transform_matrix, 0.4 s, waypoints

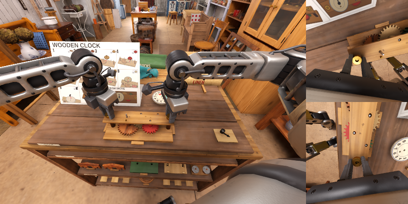R 345 -199 112, 0 0 -100, 99 -13 0, 25. L 447 17 113, 0 0 -100, -81 -58 0, 25. Base. Head -23 45. Camera 115 -31 465, 65 -27 -71, -39 -92 0
right matrix: 0.130 0.992 0.002 0.345 0.992 -0.130 -0.001 -0.199 -0.001 0.002 -1.000 0.112; gripper: 0.025
left matrix: 0.583 -0.813 0.001 0.447 -0.813 -0.583 0.000 0.017 0.000 -0.001 -1.000 0.113; gripper: 0.025
base: 0.000 0.000 0.000
head: -0.397 0.785

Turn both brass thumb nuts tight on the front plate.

right matrix: 0.127 0.992 0.002 0.345 0.992 -0.127 -0.001 -0.198 -0.001 0.002 -1.000 0.113; gripper: 0.000
left matrix: 0.509 -0.860 0.001 0.447 -0.860 -0.509 0.000 0.017 0.000 -0.001 -1.000 0.113; gripper: 0.000
head: -0.394 0.785
